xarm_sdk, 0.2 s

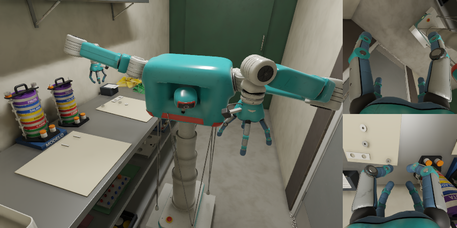R -125 -668 248, 0 0 -100, 69 -72 1, 40, tips 0 -27 123, 27 0 123, 0 27 124, -27 0 123. L 408 278 340, 0 0 -100, 0 -100 0, 126, tips 0 73 123, 73 0 123, 0 -73 123, -73 0 123. Base. Camera 959 226 696, -83 -28 -47, -32 95 0
right.set_servo_cartesian([-125.5, -667.7, 247.6, 179.7, 0.0, 43.9])
right.set_gripper_position(273)
right.move_thumb(0.0, -26.7, 123.4)
right.move_index(26.6, 0.0, 123.5)
right.move_middle(0.0, 27.1, 123.5)
right.move_ring(-27.3, 0.0, 123.2)
left.set_servo_cartesian([407.6, 278.0, 340.4, 180.0, 0.1, -0.1])
left.set_gripper_position(850)
left.move_thumb(0.0, 72.7, 123.1)
left.move_index(72.8, 0.0, 123.1)
left.move_middle(0.0, -72.8, 123.1)
left.move_ring(-72.8, 0.0, 123.1)
base.move(0.0, 0.0, 0.0)

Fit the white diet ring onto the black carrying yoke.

right.set_servo_cartesian([-159.9, -647.2, 209.7, 179.8, 0.1, 44.1])
right.move_thumb(0.0, -26.8, 123.6)
right.move_index(26.5, 0.0, 123.5)
right.move_middle(0.0, 27.0, 123.6)
right.move_ring(-27.5, 0.0, 123.5)
left.set_servo_cartesian([407.4, 278.0, 340.5, 180.0, 0.0, -0.1])
base.move(0.1, 0.0, 0.0)
